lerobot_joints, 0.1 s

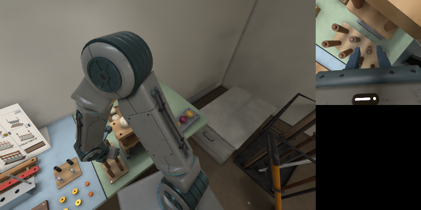R joints -24 23 27 138 -61 36 141, 343 202 128, 28 -20 -94, -60 -80 0, 36. Torso joints 560. Base. Camera -4 117 771, 62 -28 -73, -41 -91 0
{"j1.pos": -24.0, "j2.pos": 23.3, "j3.pos": 27.2, "j4.pos": 138.0, "j5.pos": -61.0, "j6.pos": 35.5, "j7.pos": 141.1, "grip.pos": 33, "t1.pos": 559.5, "forward.pos": 0.0, "left.pos": 0.0, "turn_left.pos": 0.0}

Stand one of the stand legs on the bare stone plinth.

{"j1.pos": -27.0, "j2.pos": 28.0, "j3.pos": 23.6, "j4.pos": 138.3, "j5.pos": -68.3, "j6.pos": 33.1, "j7.pos": 148.8, "grip.pos": 33, "t1.pos": 559.4, "forward.pos": 0.0, "left.pos": 0.0, "turn_left.pos": 0.0}
